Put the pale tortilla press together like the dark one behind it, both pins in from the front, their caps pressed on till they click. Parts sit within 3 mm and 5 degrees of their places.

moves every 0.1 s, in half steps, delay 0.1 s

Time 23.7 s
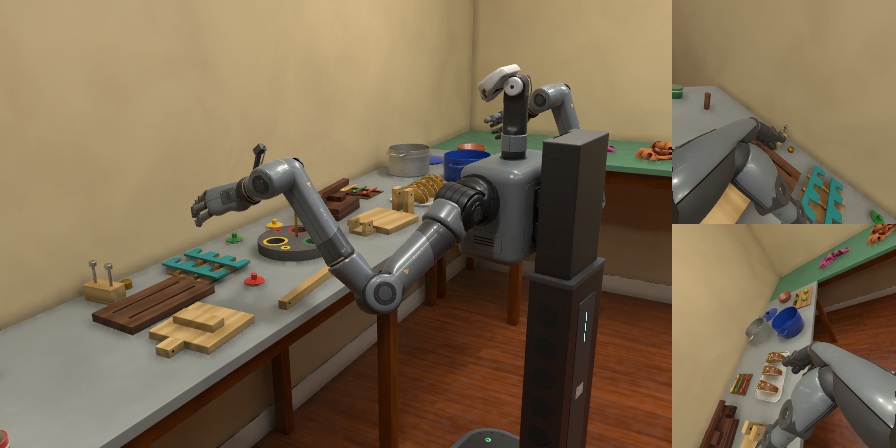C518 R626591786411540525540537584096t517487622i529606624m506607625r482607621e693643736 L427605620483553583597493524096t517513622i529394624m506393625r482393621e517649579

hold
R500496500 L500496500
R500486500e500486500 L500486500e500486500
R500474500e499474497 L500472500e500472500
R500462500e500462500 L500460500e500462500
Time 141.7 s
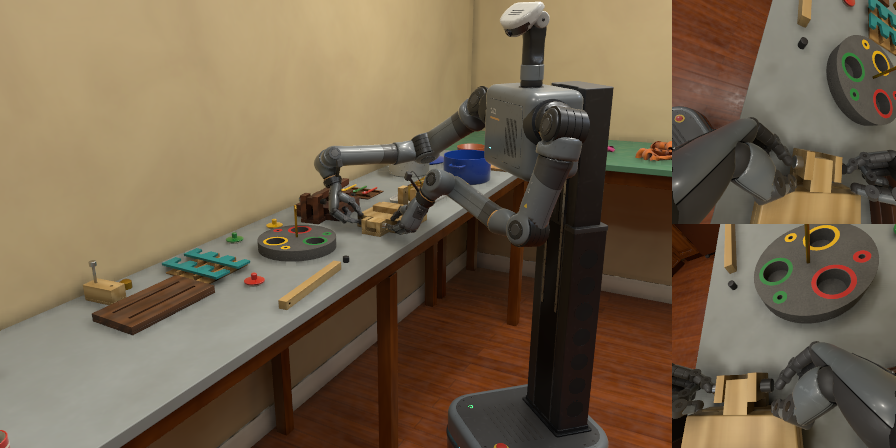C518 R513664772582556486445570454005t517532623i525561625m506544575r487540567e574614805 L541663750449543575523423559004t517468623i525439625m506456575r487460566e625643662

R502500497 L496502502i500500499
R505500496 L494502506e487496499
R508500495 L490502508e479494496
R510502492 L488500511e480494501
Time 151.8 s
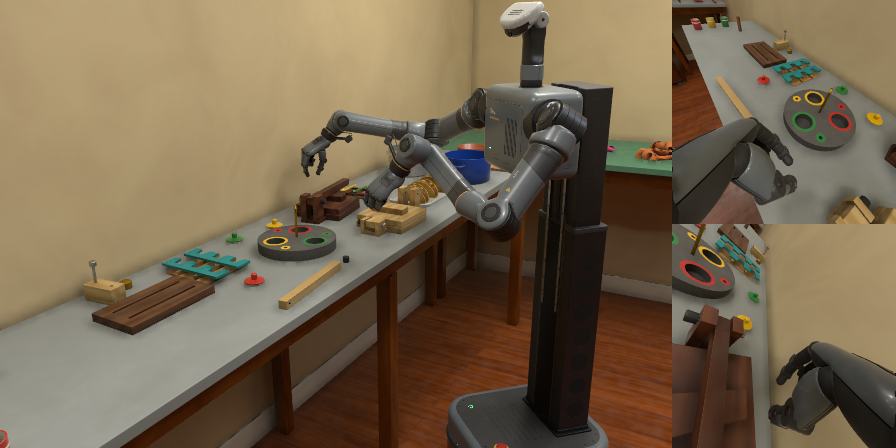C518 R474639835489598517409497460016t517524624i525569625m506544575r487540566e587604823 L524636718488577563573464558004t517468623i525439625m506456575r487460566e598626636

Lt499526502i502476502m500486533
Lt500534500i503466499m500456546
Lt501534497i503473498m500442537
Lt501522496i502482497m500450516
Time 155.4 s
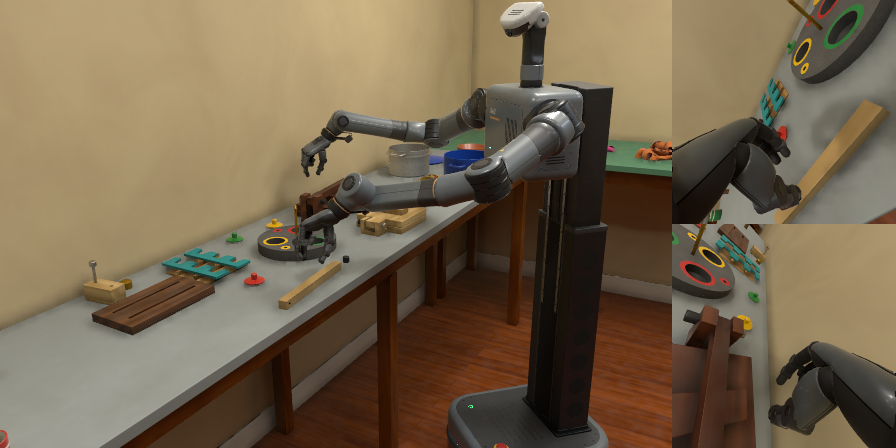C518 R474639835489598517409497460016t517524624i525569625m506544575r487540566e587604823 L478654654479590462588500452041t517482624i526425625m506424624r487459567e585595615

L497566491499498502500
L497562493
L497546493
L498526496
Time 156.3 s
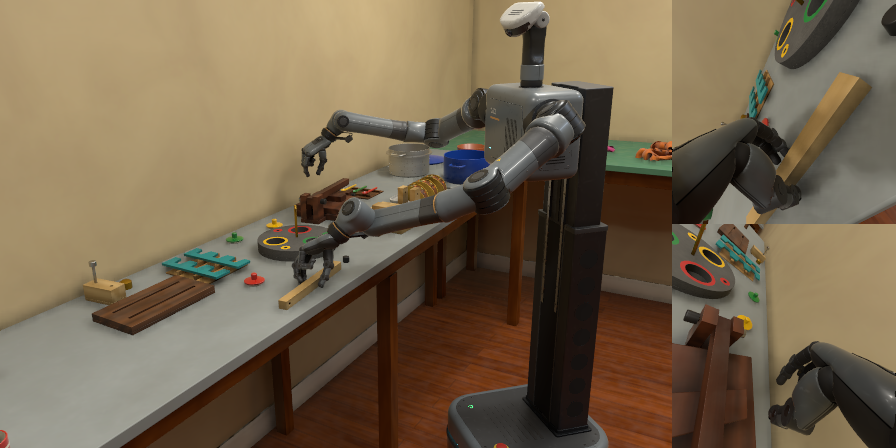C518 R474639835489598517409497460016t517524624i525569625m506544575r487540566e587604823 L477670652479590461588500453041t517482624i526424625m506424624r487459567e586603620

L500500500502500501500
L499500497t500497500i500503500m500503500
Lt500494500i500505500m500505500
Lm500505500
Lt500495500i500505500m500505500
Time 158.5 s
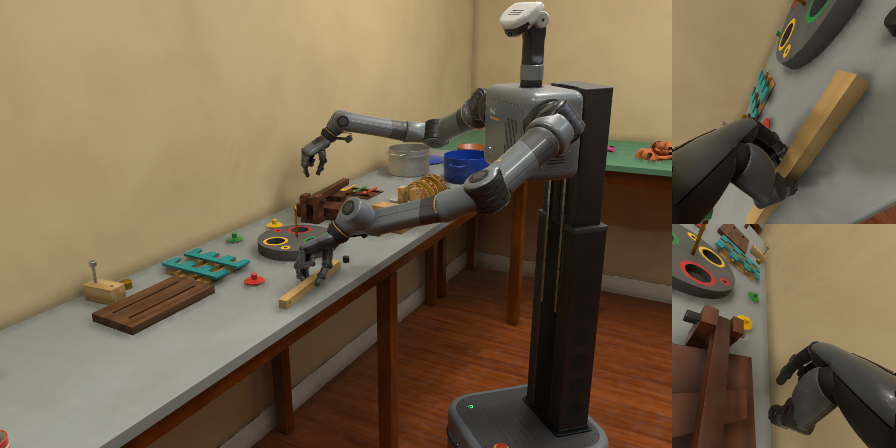C518 R474639835489598517409497460016t517524624i525569625m506544575r487540566e587604823 L477668651479590462588501453019t517471623i525436624m506436624r487459559e586602619

L520412513503520521500r500499499e531472444
L527406517504524524500e538472441
L527410517504524524500e541478448
L522430514503520521500e534484462
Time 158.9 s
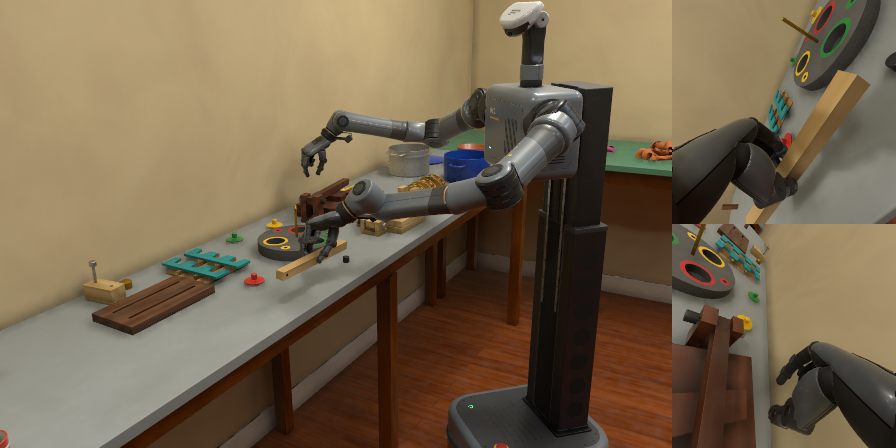C518 R474639835489598517409497460016t517524624i525569625m506544575r487540566e587604823 L480650654463587467581513443019t517471623i525436624m506436624r487458557e592597609

L514448511504516517500
L507474507
L502490501
L500498500500500500500
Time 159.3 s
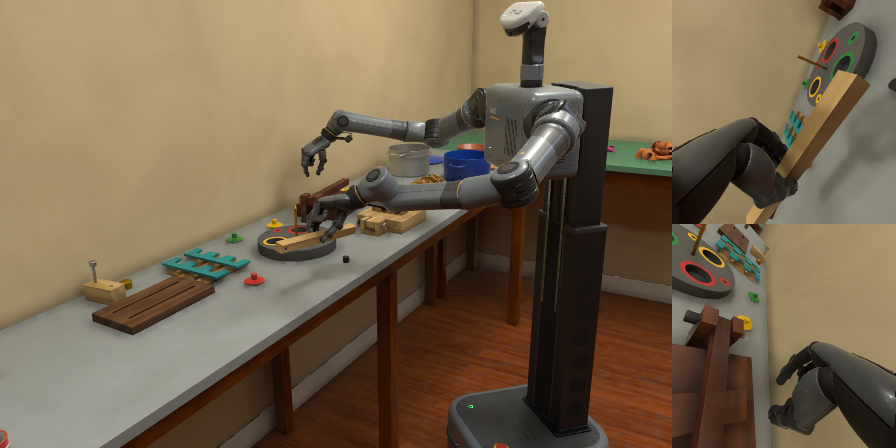C518 R474639835489598517409497460016t517524624i525569625m506544575r487540566e587604823 L483639657449582474572523434019t517471623i525436624m506436624r486458557e597594603

L500500500
B500500501
B501500505
B502500514
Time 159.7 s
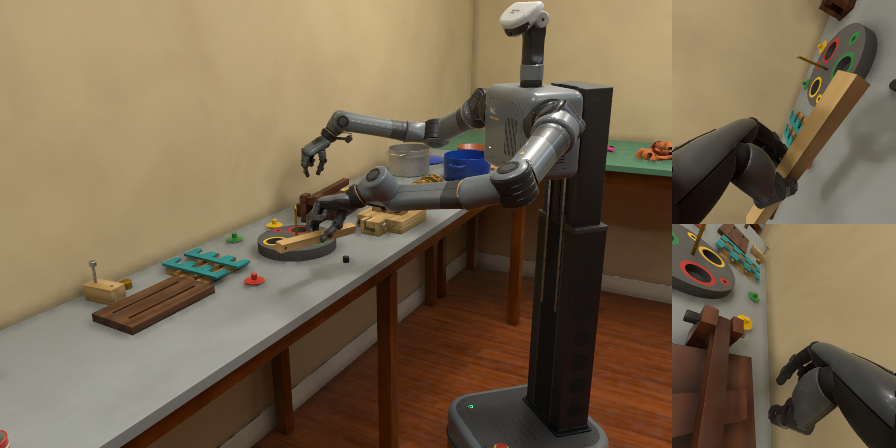C518 R474639835489598517409497460016t517524624i525569625m506544575r487540566e587604823 L483638657449582474572523434019t517471623i525436624m506436624r486458557e597594603

B504500525
R498498496 L500500496 B505500536
R499498494 B507500545
R499498494 L502500494 B508500553
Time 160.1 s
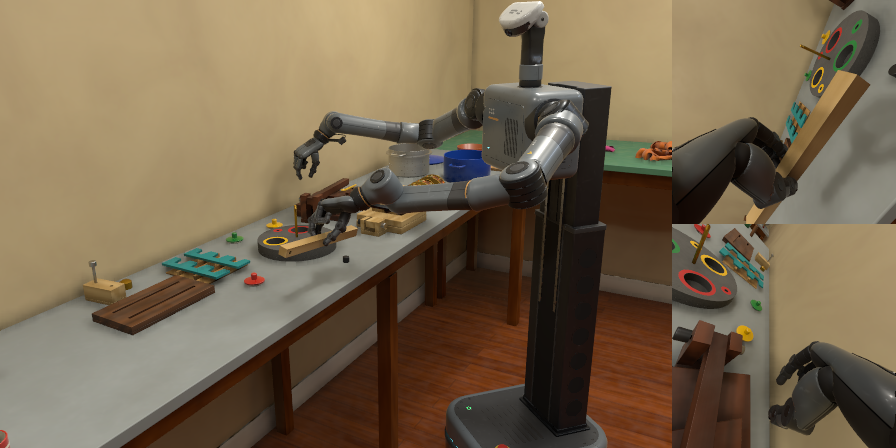C518 R465639824488598516411497454016t517524624i525569625m506544575r487540566e578604818 L486638647451582471576523439019t517471623i525436624m506436624r486458557e603594599

B510501559
B510501566
R501500498 B511501571
B512501576
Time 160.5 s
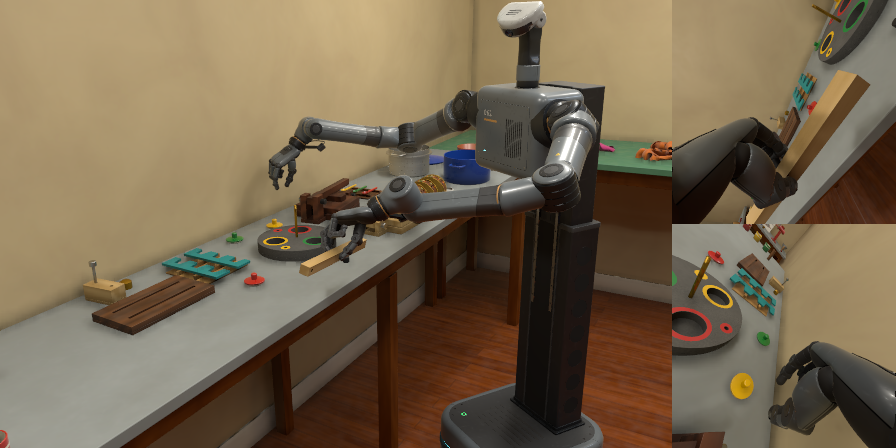C518 R445639789485598514421497439016t517524624i525569625m506544575r487540566e558604803 L496638618457582463585523453019t517471623i525436624m506436624r486458557e620594592

R502498497 L502498497 B513501578
B513501581
B513501582
B512501582
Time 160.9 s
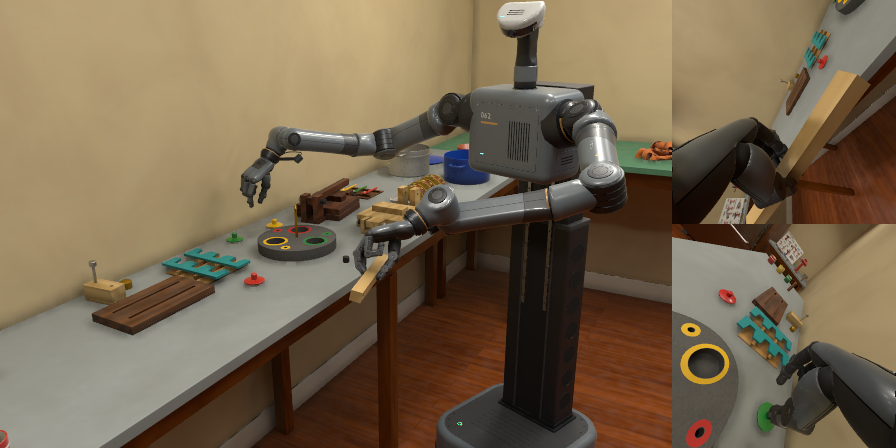C518 R429639737483598510437497423016t517524624i525569625m506544575r487540566e535604778 L518638583467582454594523474019t517471623i525436624m506436624r486458557e645594587

B512501580
R502498501 L503498502 B512501576
B512501571
B510501565
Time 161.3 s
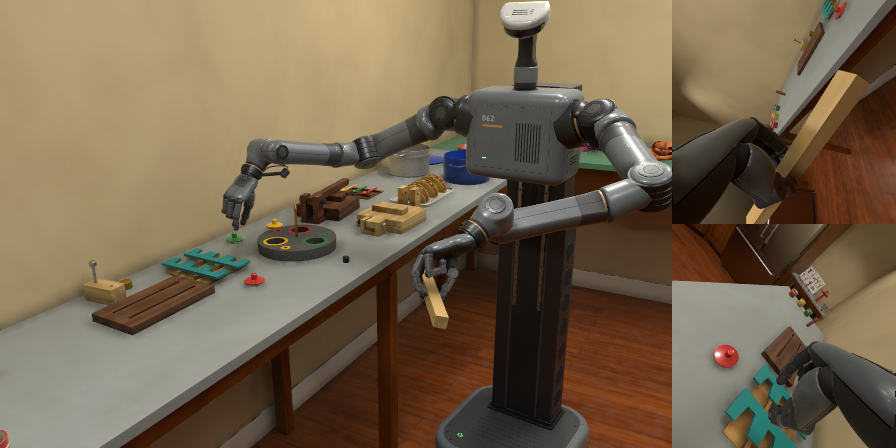C518 R425639682481598506457497410016t517524624i525569625m506544575r487540566e518604747 L549638554479582447597523497019t517471623i525436624m506436624r486458557e671594588

L499498502 B509501559
R500498504 B508501551
L500496504 B507501543
R500500504 L498498503 B506501534
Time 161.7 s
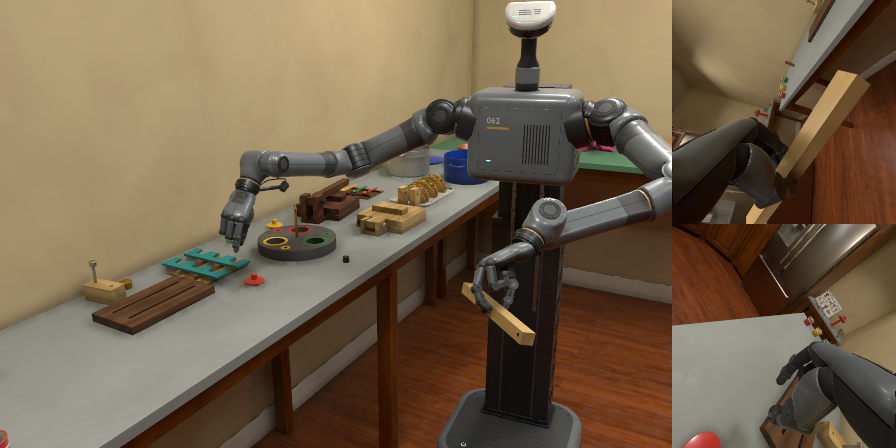C518 R431639641480598502474497403016t517524624i525569625m506544575r487540566e510604722 L575638537488582444596523515019t517471623i525436624m506436624r486458557e689594593

B504501525
B502500515
R498500506 L498498503 B501500505
B505500498
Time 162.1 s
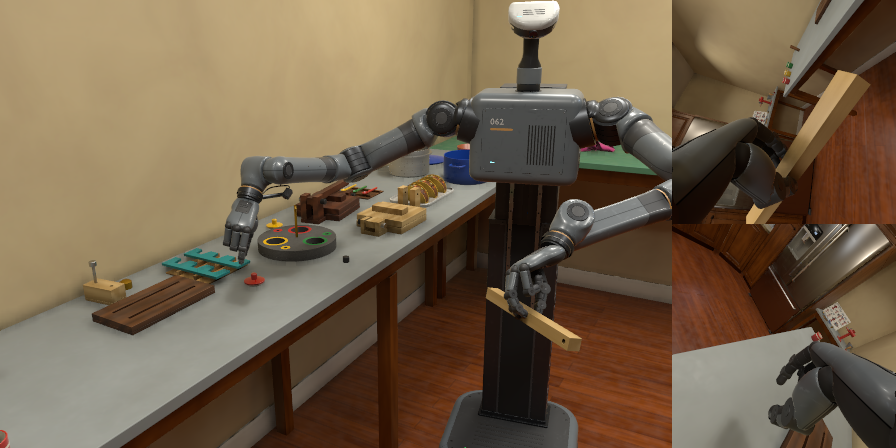C518 R435639623480598501482497402016t517524624i525569625m506544575r487540566e509604710 L588639531493582444595523522019t517471623i525436624m506436624r486458557e697594596

B512500492
B521500487
B529500481
L497504493 B537499476
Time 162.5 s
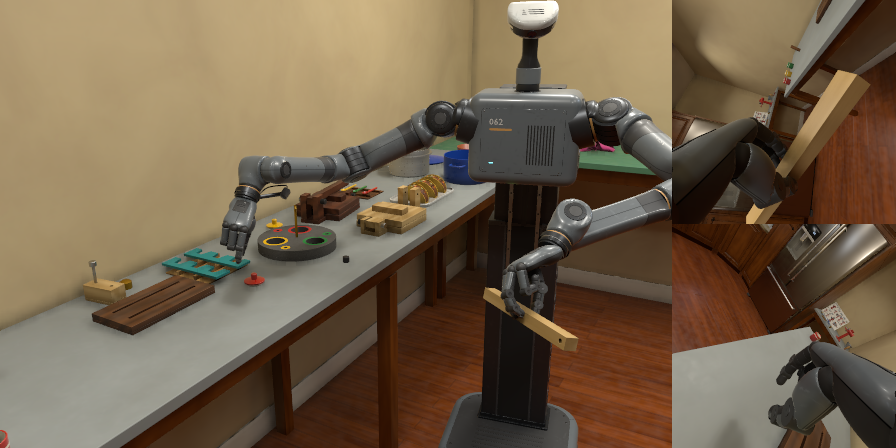C518 R433638623480598500481496402016t517524624i525569625m506544575r487540566e507604708 L584638529492582443595524521019t517471623i525436624m506436624r486458557e694594591

R497502498 L495502497 B544499471
B550499469
B555498467
R498502499 B559498464
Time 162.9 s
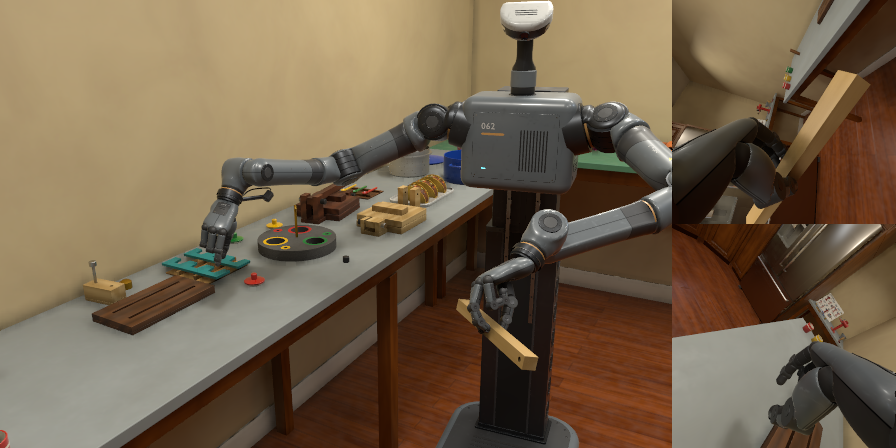C518 R420638621480598502474497404016t517524624i525569625m506544575r487540566e500604700 L564638515488582444596524514019t517471623i525436624m506436624r486458557e678594569

L498500499 B563498462
B566498462
B567497460
Lt505470488m500517492 B567497460
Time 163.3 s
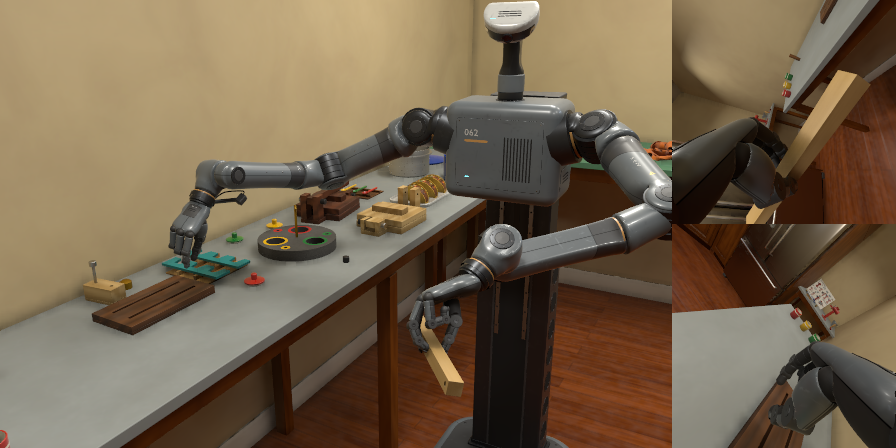C518 R401639620480598504463497407016t517524624i525569625m506544575r487540566e490604690 L532638499482582446597523504019t517471623i525436624m506436624r486458557e652594541

R501500503 B566497461
B565497464
B561497466
B558498468
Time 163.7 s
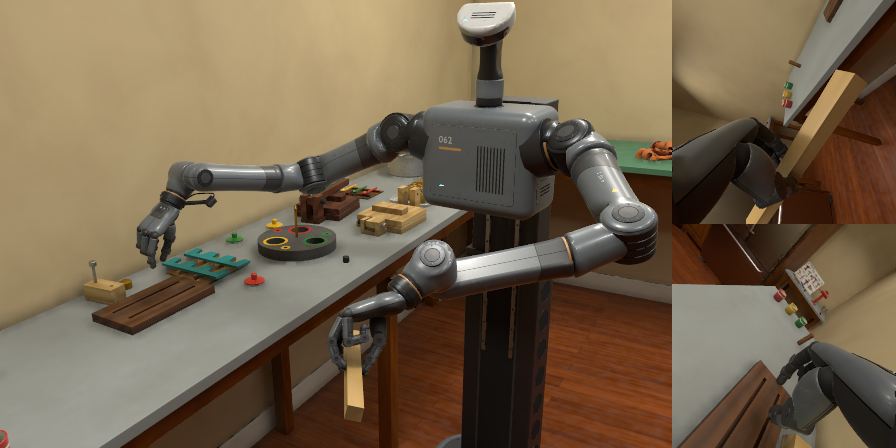C518 R381639622481598507452497412016t517524624i525569625m506544575r487540566e478604681 L497639486476582449597523492019t518472623i525436624m506437624r486458557e621594513

B553498471
B547498474
B541498478
R503496502 B534499483
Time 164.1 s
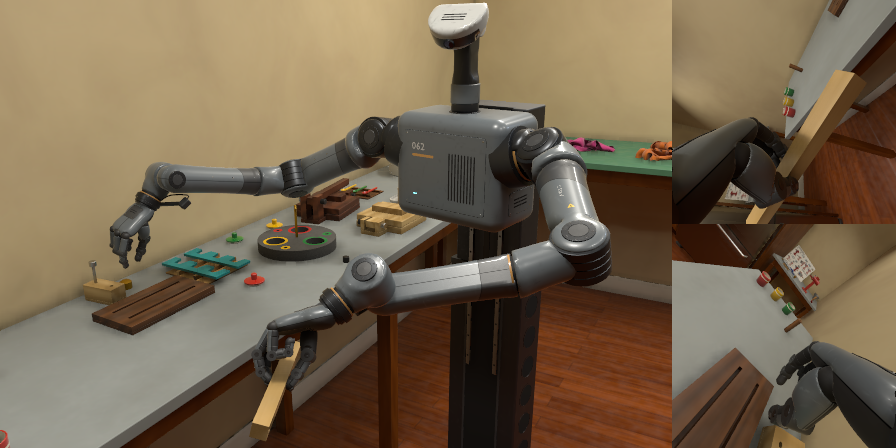C518 R365639624482598509444497417016t517524624i525569625m506544575r487540566e467604674 L467639478471582451596523483019t518472623i525436624m506437624r486458557e593594494

R503496499 L506496502 B526499488
B518499492
B509499495
Lt502470488m500515493
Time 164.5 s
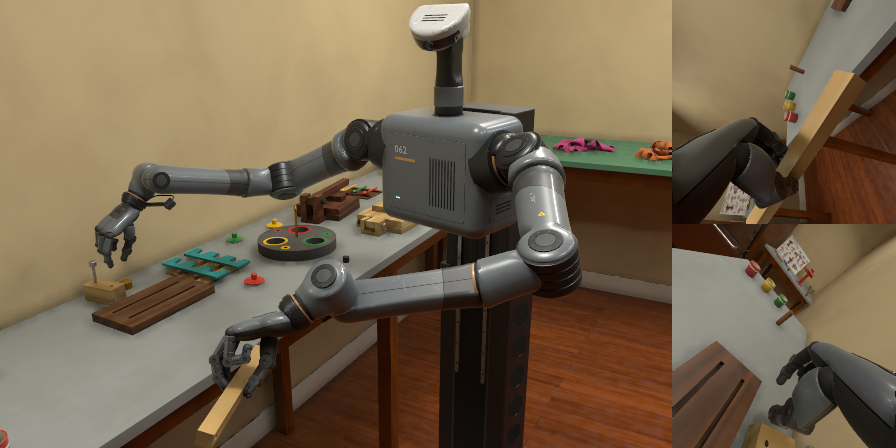C518 R356639625482598509441497420016t517524624i525569625m506544575r487540566e461604671 L453639475469582452595523479019t518472623i525436624m506437624r486458557e580594485

hold
hold
hold
hold
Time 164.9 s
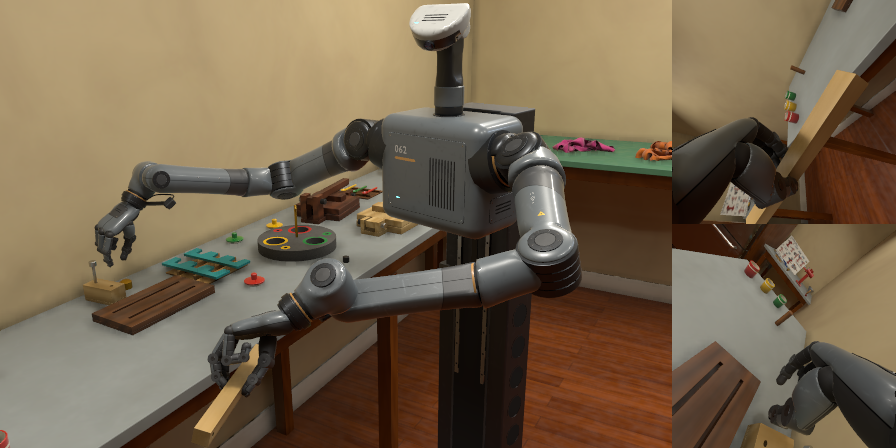C518 R357638625482598509441497420016t517524624i525569625m506544575r487540566e461604670 L453638475469582452595523479019t517472623i525436624m506437624r486458557e579594484

hold
hold
L502498501
hold
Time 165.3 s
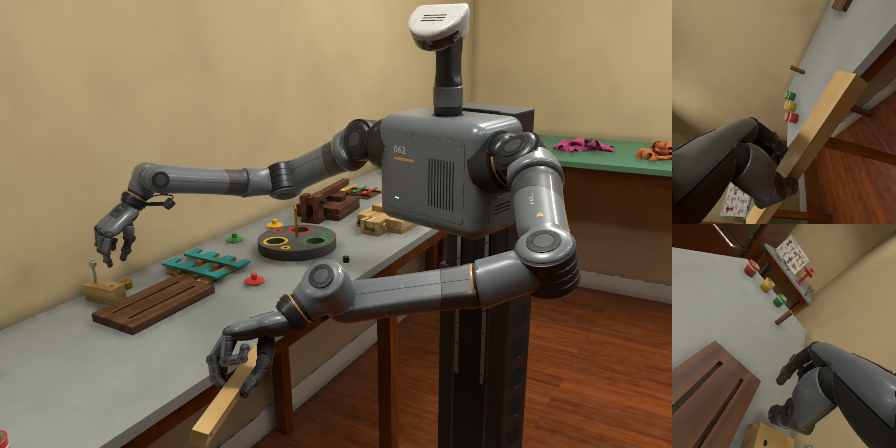C518 R357639625482598509441497420016t517524624i525569625m506544575r487540566e461604671 L453638475469582452595523478019t517472623i525436624m506437624r486458557e579594484

hold
R488496511502500508500t500496500i501504500 B500500500
R475490527505498518500
R465484544508498529500
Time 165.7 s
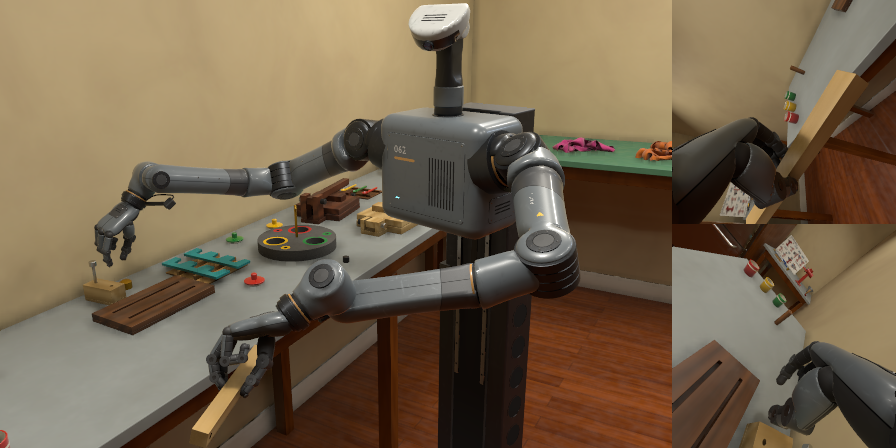C518 R356638626480597510441496420017t517523624i526569625m506544575r487540566e461604671 L452639475469582452595523478019t517472623i525436624m506437624r486458557e579594484

R456480550511498535500
R452480552511498538500
R453482551511498538500
R463488543509500530500
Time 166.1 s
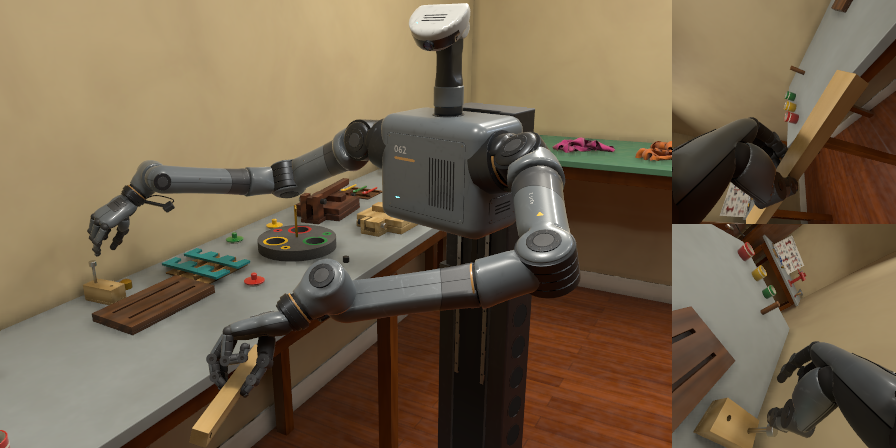C518 R346634636457589515444488418022t517520624i526573625m506544575r487540566e463604674 L453638475469582452595523478019t517472623i525436624m506437624r486458557e579594484

R474490529506500520500
R488494516504500512500
R497498505
R501500498500500500500
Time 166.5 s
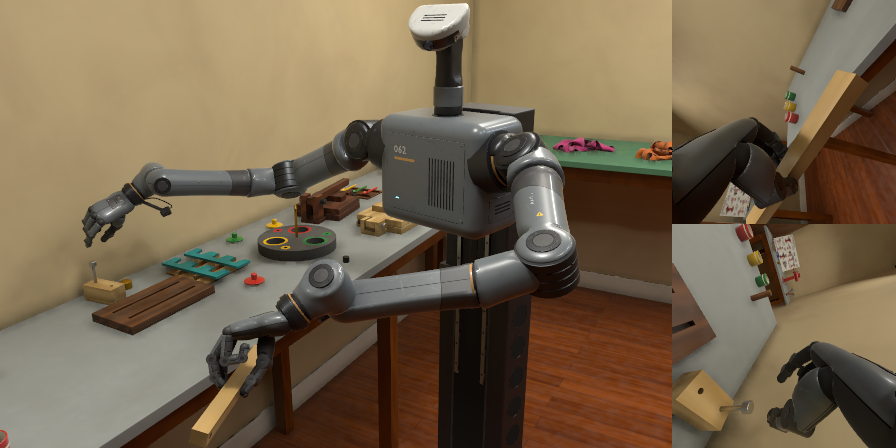C518 R339632643443580519447483417022t517520624i526573625m506544575r487540566e464604674 L452638475469582452595523478019t517472623i525436624m506437624r486458557e579594484

R501500498
hold
R499502502
R492522505
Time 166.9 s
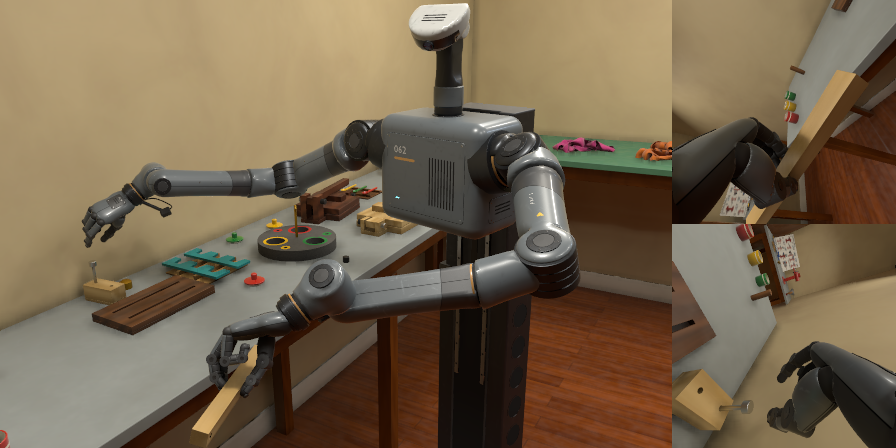C518 R339632643443580519447483417022t517520624i526573625m506544575r487540566e463605674 L453638475469582452595523478019t517472623i525436624m506437624r486458557e579594484

R486544507
R479560510
R477564509
R483554508
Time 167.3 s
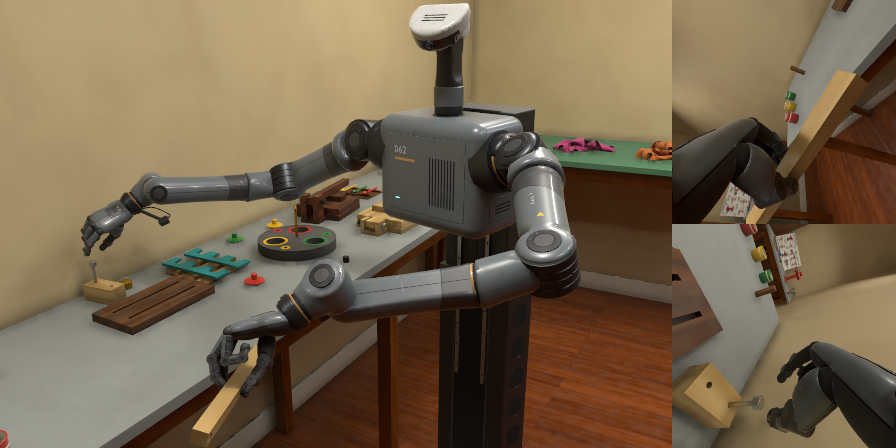C518 R336640645443580519448483417022t517520624i526573625m506544575r487540566e462606671 L453638475469582452595523478019t517472623i525436624m506437624r486458557e579594484

R490538505
R496516502
hold
hold
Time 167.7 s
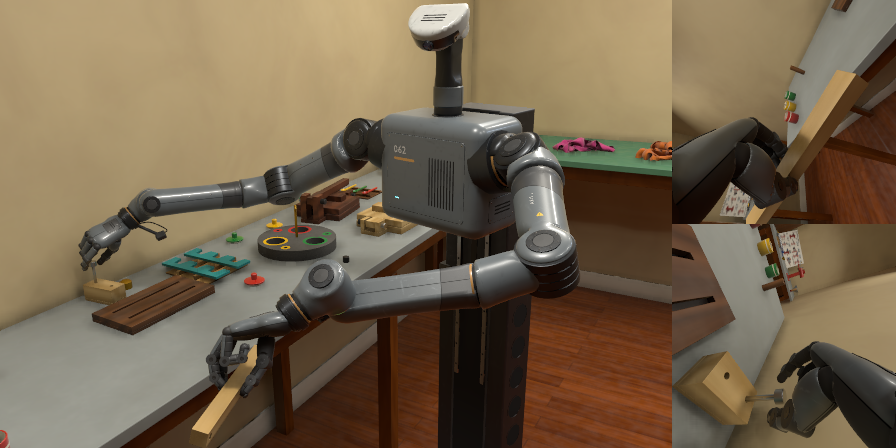C518 R333649646443580519448483417022t517520624i526573625m506544575r487540566e459606666 L452638475469582452595523478019t517472623i525436624m506437624r486458557e579594484

hold
R499498502t500504500i500498500
R498496503t500506500i500495500
R498496503t500506500
Rt500505500i500495500 Lt502470488i499515495m500516492
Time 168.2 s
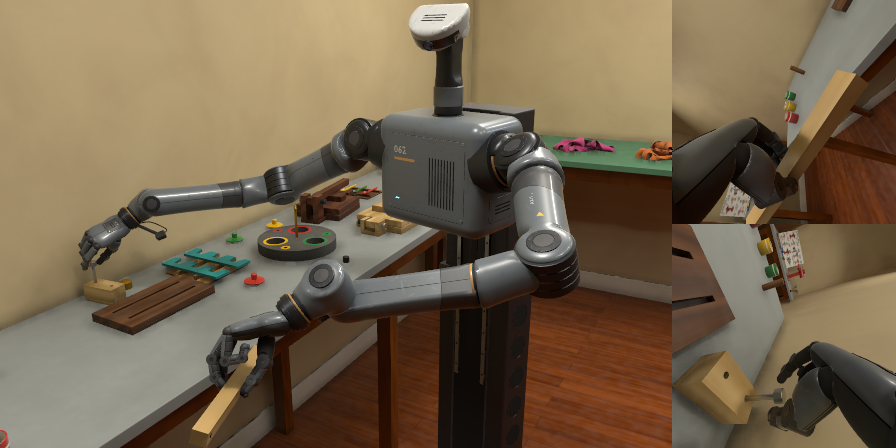C518 R333648646443580519448483417018t517523624i526571625m506544575r487540566e459606666 L452638475469582452595523478019t517472623i525436624m506437624r486458557e579594484

Rt500504500i500495500
Rt500504500i500495500
Rt500504500i500495500
Rt500504500i500495500
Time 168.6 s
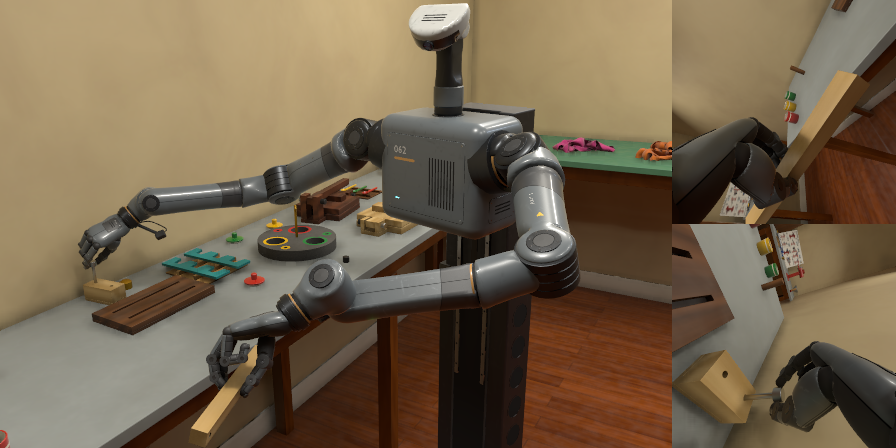C518 R333648646443580519448483417010t517528624i525565625m506544575r487540566e459606666 L453638475469582452595523478019t517472623i525436624m506437624r486458557e579594484

Rt500502500i500497500
Rt500504499i499496499
Rt501508497i499492497m500500497r500500497
Rt501512496i499489495
Ri499490496m500500497r500500497
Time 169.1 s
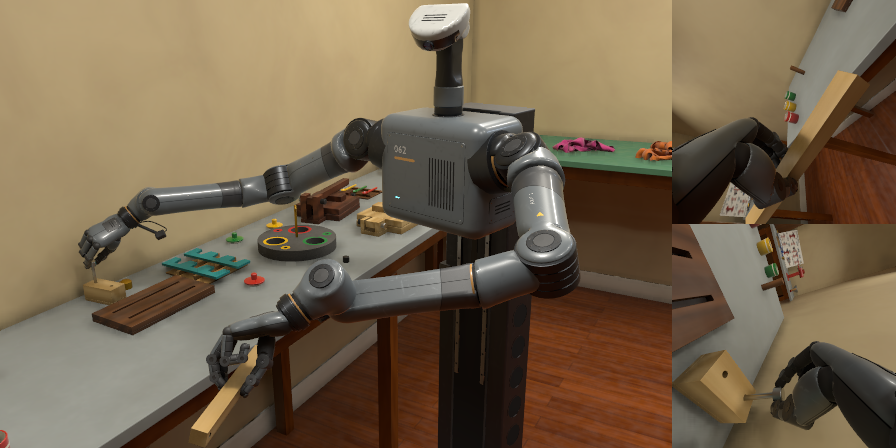C518 R333648646443580519448483417006t517530624i525562625m506544574r487540566e459606666 L453638475469582452595523478019t517472623i525436624m506437624r486458557e579594484

Rt502512497i499489496m500500497r500500497
Ri499489497m500500497r500500497
Rm500500497r500500497
hold
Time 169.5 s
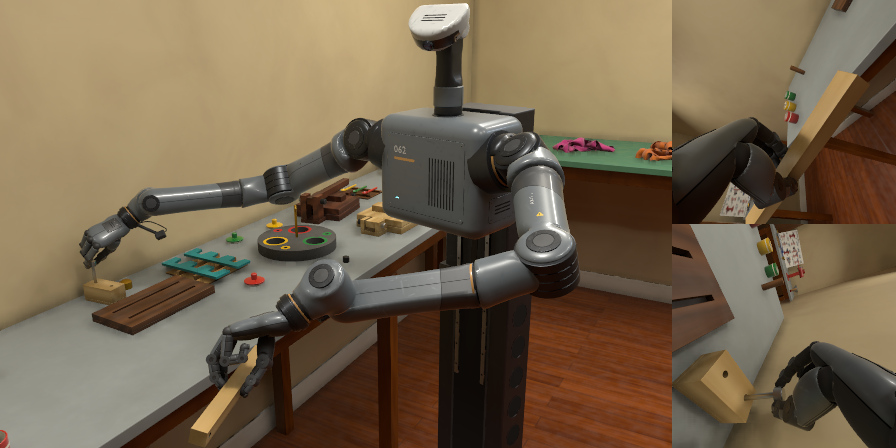C518 R333648646443580519448483417005t516531623i525561624m506544570r487540562e459606666 L452638475469582452595523478019t517472623i525436624m506437624r486458557e579594484

R502496501m500500497r500501497
hold
hold
Rm500500497r500501498
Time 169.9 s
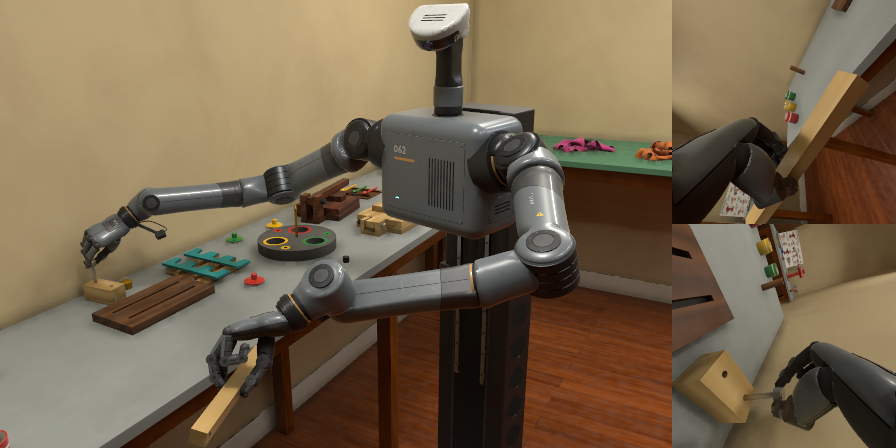C518 R333648647443580519448483417005t516531623i525561625m506544567r487541558e459606666 L452638475469582452595523478019t517472623i525436624m506437624r486458557e579594484

hold
R500486500 L504494505499506502500
R500462500 L507486514497514505500
R507438497499500497500 L513476525494526510500
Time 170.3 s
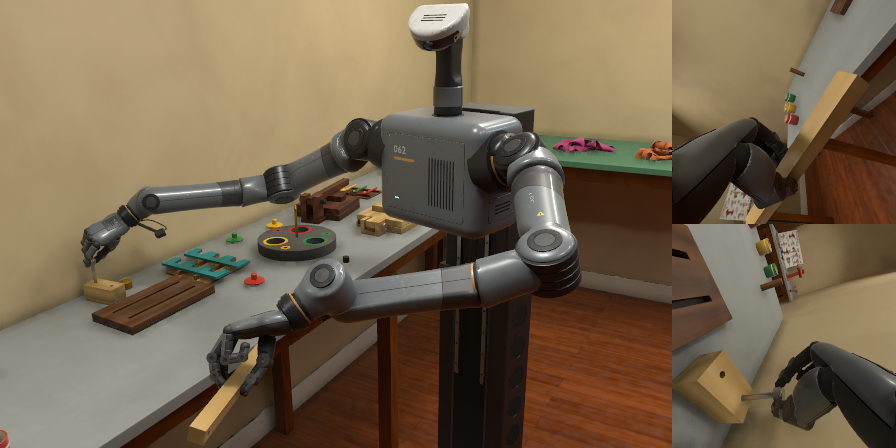C518 R333646646443580519448482417005t516531623i525561625m506544564r487542557e459606666 L453638476467582453594524475019t517472623i525436624m506437624r486458557e579594484

R515428491497500493500 L516466534491536513500
R531430475491502487500 L519464536490540515500
R552442455482504479500 L519464536489540517500
R566452442477506473500 L516470531491536513500
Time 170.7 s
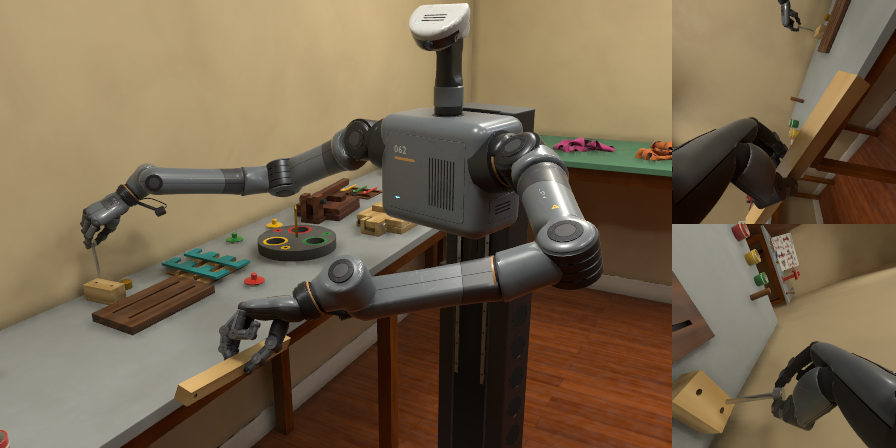C518 R338632642449585516445483418005t516531623i525561625m506544564r487542556e460602671 L455630483447574459581530450019t517472623i525436624m506437624r486458557e586590482

R568456439476506470500 L513478525492528509500
R562462445480504473500 L506484516496518507500
R549472458484502478500 L503494507498508503500
R533480471488502485500
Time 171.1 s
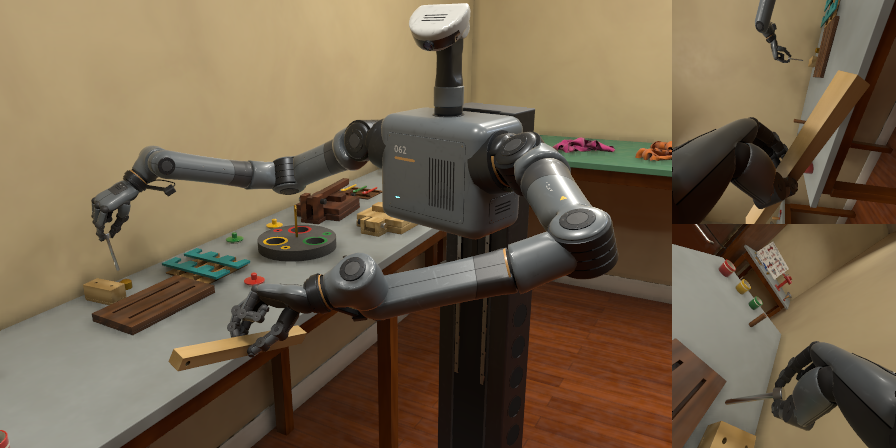C518 R352624630467594504438482423005t516531623i525561625m506544564r487542556e463602675 L457626488435568466568533435019t517472623i525436624m506437624r486458557e591585481

hold
hold
R500500500498500499500
hold
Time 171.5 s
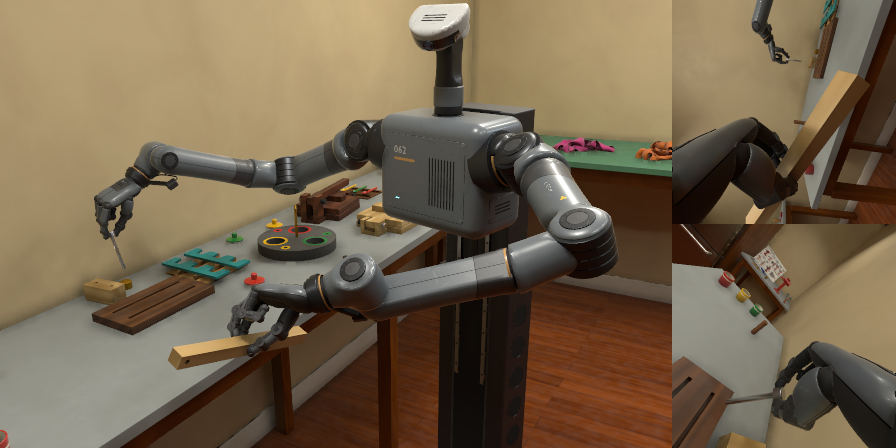C518 R355622627471596501437482424005t516531623i525561625m506544564r487542556e463602676 L457626488435568466568532435019t517472623i525436624m506437624r486458557e591585481

B498500498
B493500490
B486500478
R505496508 L503494507 B478501464
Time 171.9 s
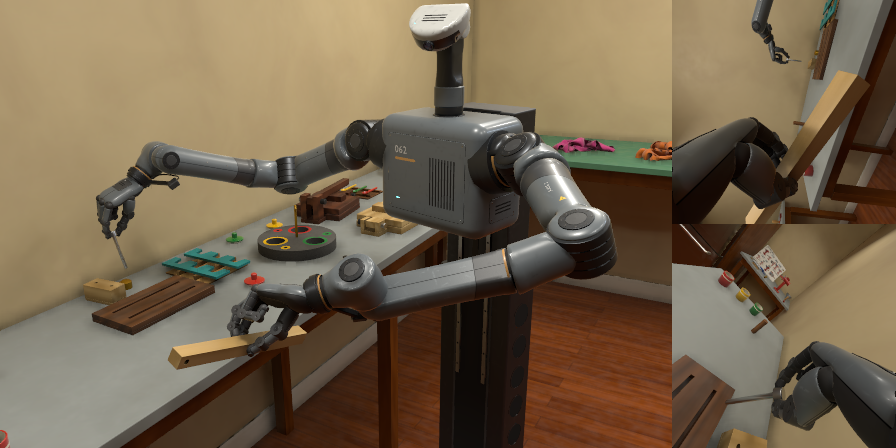C518 R357623630472596501436482425005t516531623i525561625m506544564r487542556e465602677 L456627490435568467567533434019t517472623i525436624m506437624r486458557e591585482

R504496512 B470501453
L502494511 B463502444
L503496507500500500500 B458503437
R505496503 B454503430
